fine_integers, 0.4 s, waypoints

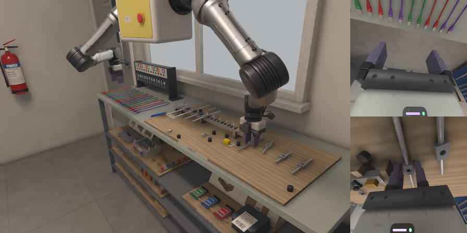R 219 -354 832, 0 0 -100, -3 -100 0, 30. L 39 569 991, 0 0 -100, 0 -100 0, 94. Base. Camera -559 -888 1337, 54 75 -38, 80 -60 -6
21930,-35368,83200,-31391,472,-6,2977,3904,56924,99095,-31409,6,-12,9400,0,0,0

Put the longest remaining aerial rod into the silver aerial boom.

21938,-35383,83230,-31420,345,61,0,3899,56901,99132,-31418,-1,4,9400,7,31,1
